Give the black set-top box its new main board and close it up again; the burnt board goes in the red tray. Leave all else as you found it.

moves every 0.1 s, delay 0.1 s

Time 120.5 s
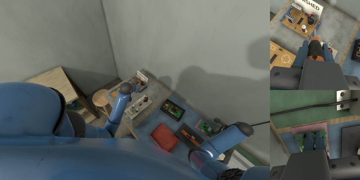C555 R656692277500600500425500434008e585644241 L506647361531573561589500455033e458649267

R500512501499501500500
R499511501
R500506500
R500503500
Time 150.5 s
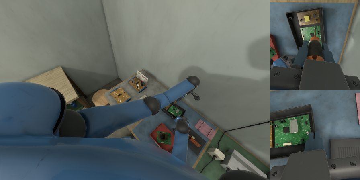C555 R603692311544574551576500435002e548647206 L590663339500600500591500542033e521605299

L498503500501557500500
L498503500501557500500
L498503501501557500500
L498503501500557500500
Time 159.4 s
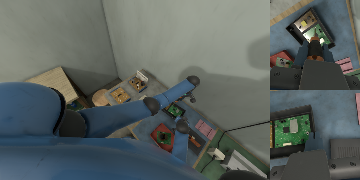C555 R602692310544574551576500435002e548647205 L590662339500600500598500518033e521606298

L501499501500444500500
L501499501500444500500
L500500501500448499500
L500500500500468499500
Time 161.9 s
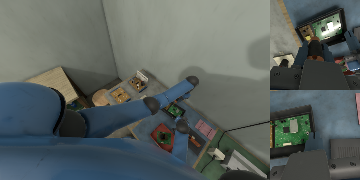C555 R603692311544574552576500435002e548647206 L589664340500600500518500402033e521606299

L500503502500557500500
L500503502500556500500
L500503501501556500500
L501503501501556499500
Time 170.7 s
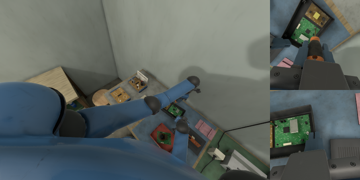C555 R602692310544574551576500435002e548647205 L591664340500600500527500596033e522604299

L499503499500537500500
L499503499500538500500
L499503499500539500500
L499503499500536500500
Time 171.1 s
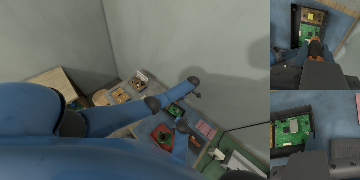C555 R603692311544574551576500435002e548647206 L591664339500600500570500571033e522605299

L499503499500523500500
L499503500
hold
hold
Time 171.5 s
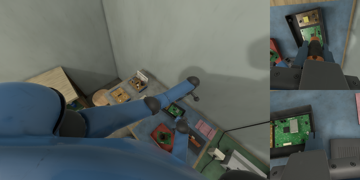C555 R603692311544574551576500435002e548647206 L590664339500600500590500544033e521605299

L499503500500512500500
L499503499500523500500
L499503499500527500500
L499503500500527500500
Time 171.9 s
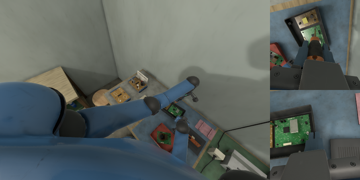C555 R603692310544573551576500435002e548647206 L590664339500600500597500523033e521605299

L498503500500527500500
L498503500500527500500
L499503500501527500500
L499503500501527500500
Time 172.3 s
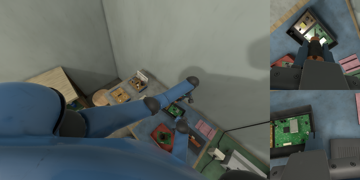C555 R603692311544573552576500435002e548647206 L590664339500600500599500488033e521606299

L499503500500527500500
L499503501500527500500
L499503501500527500500
L499503500501527500500
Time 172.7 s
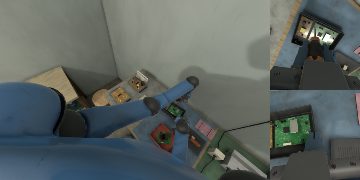C555 R603692311544573552576500435002e548647206 L590664339500600500587500450033e521606299

L499503500501527500500
L499503501500527500500
L499503501500527500500
L499503501501527500500
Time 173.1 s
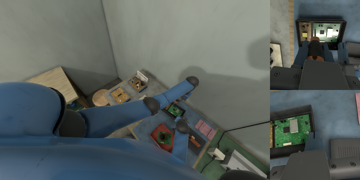C555 R603692311544573552576500435002e548647206 L589664339500600500560500420033e521606299

L499503501501527500500
L499503501501527500500
L499503501500527500500
L499503501500527500500
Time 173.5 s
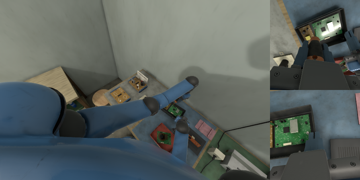C555 R603692311544573552576500435002e548647206 L589664339500600500524500403033e520606299

L499503501501528500500
L500503501501528500500
L500503501501528500500
L500503501501527500500
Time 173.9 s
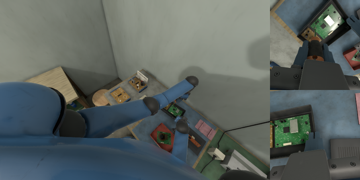C555 R603692311544574551576500435002e548647206 L589664340500600500484500401033e521606299

L500503501501520500500
L500503501500514500500
L500503501500512500500
L500503501501511500500
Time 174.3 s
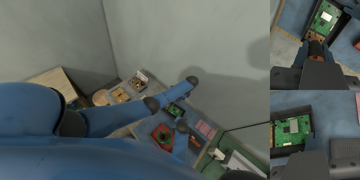C555 R603692311544573551576500435002e548647206 L589664340500600500457500410033e521606299

L499503500501511500500
L499503501501511500500
L500503501500511500500
L500503501500511500500
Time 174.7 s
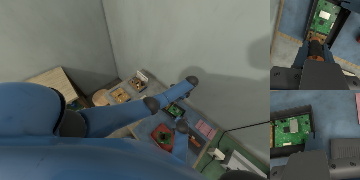C555 R603692311544574551576500435002e548647206 L589664340500600500443500418033e521606300

R500500500500500500500 L500500500500497500500
hold
hold
R500500500
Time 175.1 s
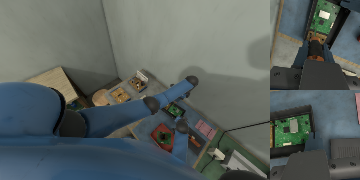C555 R602692310544574551576500435002e548647205 L589664340500600499445500417033e520606299

hold
L500496499500494500500
L500487499500481500500
L500482497500468500500
L502484494500457500500
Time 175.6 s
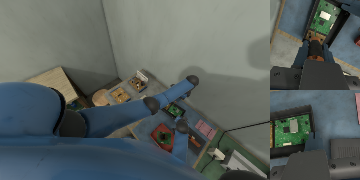C555 R602692310544574551576500435002e548647205 L589660340501600500462500407033e520606299

L504490490500450500500
L507495485500448500500
L509499481500448500500
L510500481500448500500
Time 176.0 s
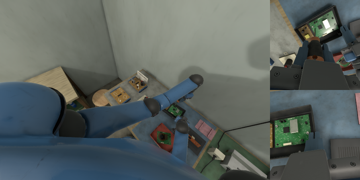C555 R603692310544574551576500435002e548647205 L591657335501600500527500404033e521607297

L510500482499448500500
L509499482499448500500
L509499482500448500500
L510499483500448499500
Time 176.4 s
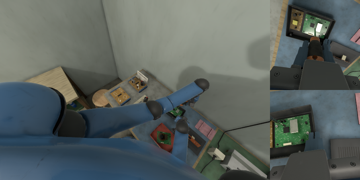C555 R602692310544573551576500435002e548647205 L596657326500600500592500461033e524606292

L511500483500448499500
L511500483499448500500
L509501485499447500500
L507504489500447500500
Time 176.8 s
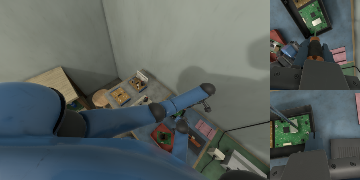C555 R602692310544573551576500435002e548647205 L600657320500600500595500530033e527604289

L504506494500451500500
L502506498500459499500
L501506500500471499500
L500503501500487500500
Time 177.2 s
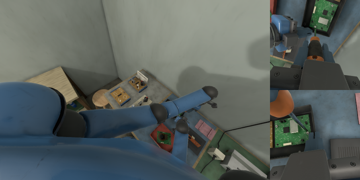C555 R602692310544573551576500435002e548647205 L603660317501600500546500589033e528603288

L500500501500497500500
L500499500
hold
L500501500
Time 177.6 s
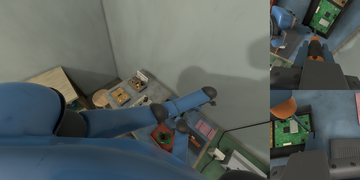C555 R602692310544573551576500435002e548647205 L603660317501600500540500591033e528603288

L499504501500500501500
L499506501
L500507500
L499507500500510500500
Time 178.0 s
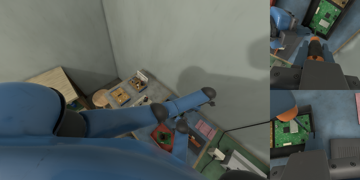C555 R602692310544573551576500435002e548647205 L602663317500600500540500592033e528603288

L500503500500533500500
L499503499500550500500
L499503499500555500500
L499503499500556500500
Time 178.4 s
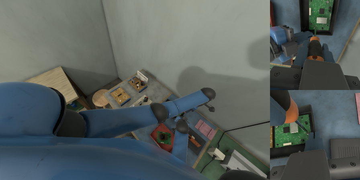C555 R603692311544573551576500435002e548647206 L602663317499600500587501549033e528603288

L498503500500556500500
L498503500500556499500
L498503501500556500500
L499503501500556500500
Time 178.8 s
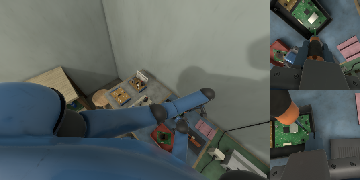C555 R603692311544573551576500435002e549647206 L602663317500600500594500466033e528604288

L499503501500557500500
L498503501500557500500
L499503501500556499500
L499503502500556500500
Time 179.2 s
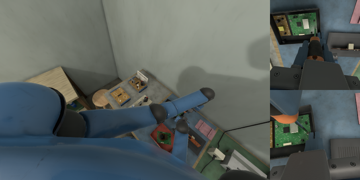C555 R603692311544573551576500435002e548647206 L601663317499600500546500411033e527604288

L499503502501557500500
L499503502500556499500
L500503502500556500500
L501503502501556500500
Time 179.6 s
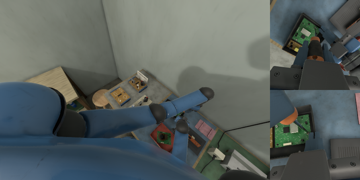C555 R603692311544573551576500435002e548647206 L601663318499600500453499412033e527604288

L501503501501556500500
L501503501500556499500
L501503502500557499500
L501503501500556500500
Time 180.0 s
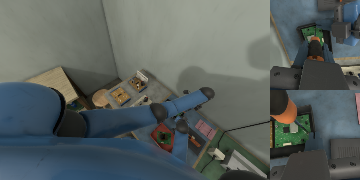C555 R603692311544573551576500435002e548647206 L601663318499600500405499467033e528603289

L501503501500556500500
L501501500500546499500
L500497500500523499500
L500494500501496500500
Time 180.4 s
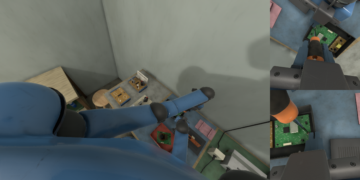C555 R602692310544573551576500435002e548647205 L602663318500600500408500539033e527603288

L500495500501468500500
L499498500500450500500
L498500500500445500500
L498499500500445500500
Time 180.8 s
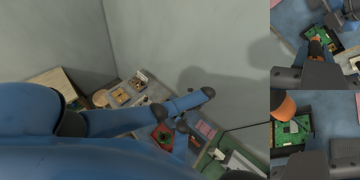C555 R602692310544573551576500435002e548647205 L602662318500600500401500486033e527603288

L499499499500445500500
L499500499500444500500
L499500499500444500500
L499500499500445500500
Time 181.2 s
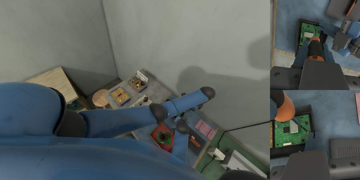C555 R602692310544573551576500435002e548647205 L601662318500600500446500416033e527604288

L499500498500444500500
L500500498500444500500
L500499498500445500500
L501499499500445500500
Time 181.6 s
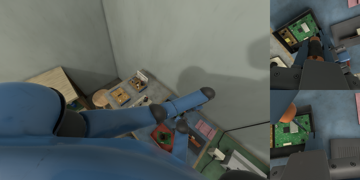C555 R602692310544573551576500435002e548647205 L601662317500600500538500407033e527605288

L501500499500444500500
L501499499501444500500
L501499499501444500500
L501499499500444499500
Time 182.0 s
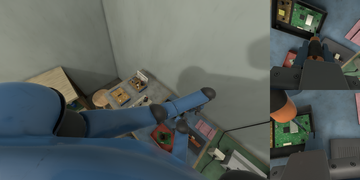C555 R602692310544573551576500435002e548647205 L601662316499600500595501468033e527604288

L501500500500445499500
L501500501500445500500
L502499501500444500500
L501499501500444500500
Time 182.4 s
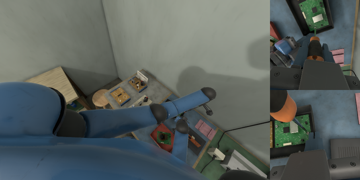C555 R602692310544573551576500435002e548647205 L602662317500600500591500541033e527604288

L501499501500445500500
L501501501501455500500
L500506500501477500500
L500507499500505500500
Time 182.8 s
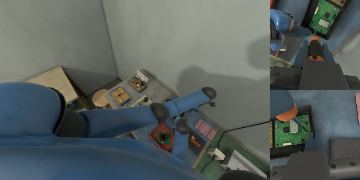C555 R602692310544573551576500435002e548647205 L602663317499600500541500591033e528602288

L499504500500533500500
L499503499500550500500
L499503500500555500500
L499503500500556500500
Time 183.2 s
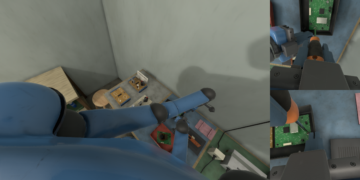C555 R603692311544573551576500435002e549647206 L602663317499600500581500558033e528603288

L498503500500557500500
L498503500500557500500
L498503501500557500500
L498503501500557500500
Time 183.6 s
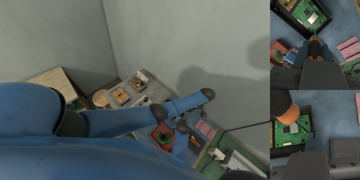C555 R603692311544573551576500435002e548647206 L602663316500600500597500477033e528604288

L498503501500557500500
L499503501501557500500
L499503502501556500500
L499503502500557500500
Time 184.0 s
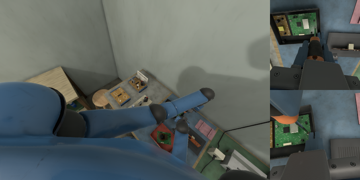C555 R603692311544573551576500435002e548647206 L601663317500600500546500411033e527604288

L499503502500557500500
L500503502501557500500
L500503502501557500500
L500503502500557500500
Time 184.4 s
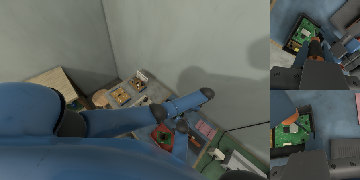C555 R603692311544573551576500435002e548647206 L601664317499600500453500412033e527604288

L501503502500556500500
L501503502500556500500
L501503501500557499500
L501503501500557499500
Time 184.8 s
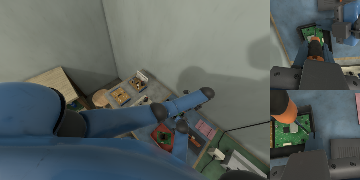C555 R603692311544573551576500435002e548647206 L602664318499600500403499478033e528603289

L501503501501557499500
L501503500501546500500
L501503500500523500500
hold
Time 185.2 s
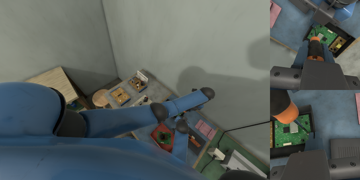C555 R603692311544573551576500435002e548647206 L602664318499600500408499539033e528602289

hold
L500498501
L500495501501497499500
L499495500501477499500
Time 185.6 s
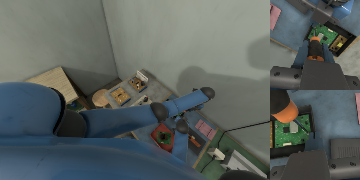C555 R602692310544573551576500435002e548647205 L602663318500600501407500537033e528603288

L498497499500456500500
L498499500500446500500
L499500500500444500500
L499500499500444500500
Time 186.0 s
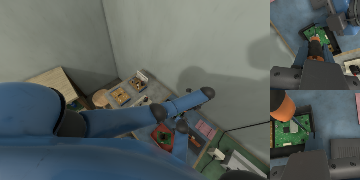C555 R602692310544573551576500435002e548647205 L601662318500600501404500473033e527604288

L499499499500445500500
L499499499500445500500
L499500499500445500500
L499500498500444500500
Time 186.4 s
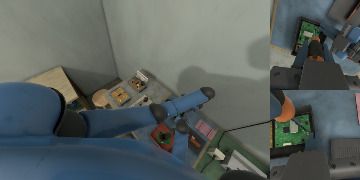C555 R602692310544573551576500435002e548647205 L601662318500600500456500410033e527604288

L500499498500444500500
L500499498500444499500
L501499499500444499500
L501500499500445500500
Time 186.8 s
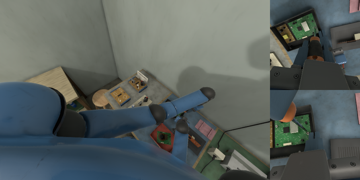C555 R602692310544573551576500435002e548647205 L601662317500600500550500413033e527605288

L501499499500445500500
L501500499500444500500
L501500499500444500500
L501499500500444500500
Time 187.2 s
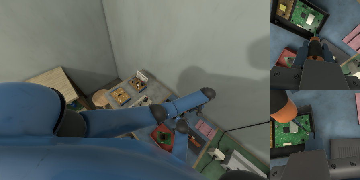C555 R602692310544573551576500435002e548647205 L601662316499600500595501470033e527604288

L501499500500445500500
L502500501500445499500
L502500501501444499500
L501499501500444500500
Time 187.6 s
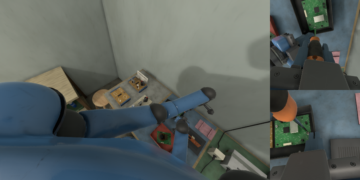C555 R602692310544573551576500435002e548647205 L602662317500600500579500561033e528603288

L500499501500448500500
L500504501500468500500
L500508500500493500500
L500505499500522500500
